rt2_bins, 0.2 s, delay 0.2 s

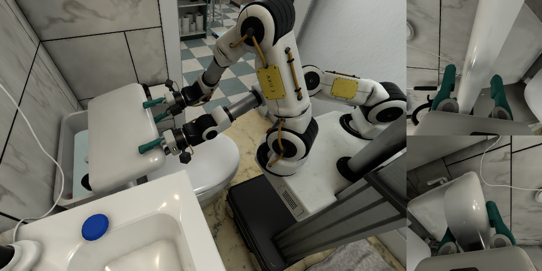R 209 544 331, -1 98 -20, 0 20 98, 42. L 364 496 345, 1 97 -24, 1 -24 -97, 64. Camera -131 523 783, 59 -27 -77, -39 -92 3

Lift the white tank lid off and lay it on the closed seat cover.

0 128 128 128 128 128 128 140 140 141 126 128 128 128 28
